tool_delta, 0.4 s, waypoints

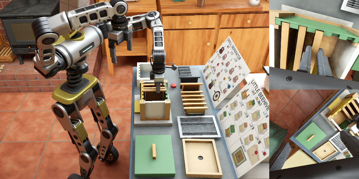R -74 570 984, 0 100 0, 51 0 86, 110. L 97 890 1140, -1 100 0, -1 0 -100, 13. Base. Camera 1877, -2 61 79, 100 4 0

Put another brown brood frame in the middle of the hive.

R500500500 L500500510500500500487 B500500500
